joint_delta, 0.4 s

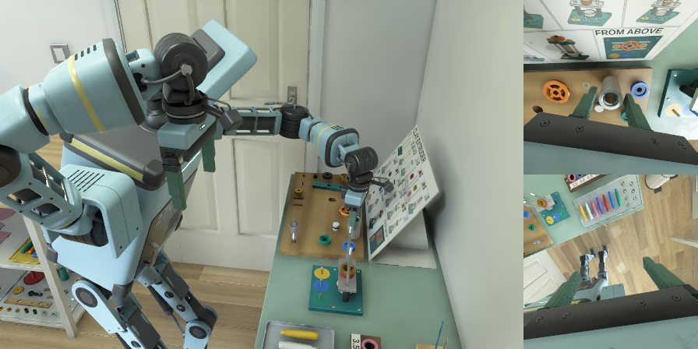R joints 22 141 38 100 149 -103 37, 328 -281 509, 0 0 -100, 0 -100 0, 110. L joints 102 40 -83 84 -98 89 36, 564 255 85, -1 0 -100, -12 -99 0, 49. Torso joints 438. Base. Camera 633 -846 904, -27 81 -52, 95 30 -2

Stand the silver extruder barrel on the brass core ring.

L499500500500500499500460 B500500500
